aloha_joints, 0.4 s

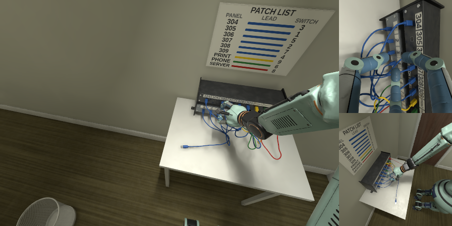R joints 2 19 127 -46 -27 78, 528 65 208, 67 30 -68, 69 -57 44, 26, tips 0 -21 147, 18 10 147, -18 10 147. Torso joints 266. Base. Camera 47 226 758, 61 13 -78, 21 -98 0
[0.026, 0.331, 2.224, -0.795, -0.463, 1.368, 0.18, 0.000, -0.021, 0.147, 0.018, 0.010, 0.147, -0.018, 0.010, 0.147, 0.266, 0.000, 0.000, 0.000]

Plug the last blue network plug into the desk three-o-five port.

[0.101, 0.381, 2.168, -1.465, -0.689, 1.591, 0.18, 0.000, -0.021, 0.147, 0.018, 0.010, 0.147, -0.019, 0.011, 0.147, 0.266, 0.000, 0.000, 0.000]
